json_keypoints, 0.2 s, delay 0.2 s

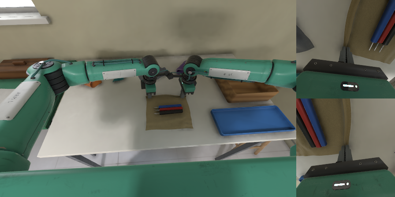R 558 -222 17, -1 1 -100, 100 6 -1, 2. L 564 -35 19, 0 0 -100, -100 -6 0, 2. Head -3 53. Camera 130 -5 572, 60 -3 -80, -5 -100 0
{"right": {"points": [558.9, -222.4, 136.8, 547.3, -222.2, 16.9, 569.1, -220.9, 16.8]}, "left": {"points": [564.3, -34.8, 139.4, 553.5, -35.2, 19.4, 575.2, -33.9, 19.4]}, "head": [-0.050, 0.923]}

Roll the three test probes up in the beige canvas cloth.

{"right": {"points": [542.5, -223.6, 148.1, 540.4, -223.1, 27.7, 560.3, -221.9, 29.0]}, "left": {"points": [547.8, -34.4, 150.4, 546.4, -34.5, 30.0, 566.3, -33.3, 31.4]}}
